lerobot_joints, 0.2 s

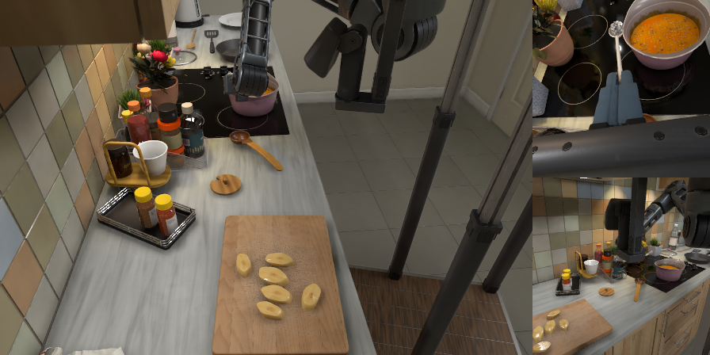R joints 35 109 -125 133 61 -111 -11, 741 -94 1090, 39 -79 -47, -91 -39 -9, 4. Torso joints 431. Camera 461 970 1604, 14 -78 -62, -98 -17 0
{"j1.pos": 35.0, "j2.pos": 109.4, "j3.pos": -125.0, "j4.pos": 133.4, "j5.pos": 61.0, "j6.pos": -110.7, "j7.pos": -11.0, "grip.pos": 4, "t1.pos": 431.4}

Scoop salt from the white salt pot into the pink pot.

{"j1.pos": 39.6, "j2.pos": 109.0, "j3.pos": -127.7, "j4.pos": 132.5, "j5.pos": 59.6, "j6.pos": -109.0, "j7.pos": -10.3, "grip.pos": 0, "t1.pos": 431.3}
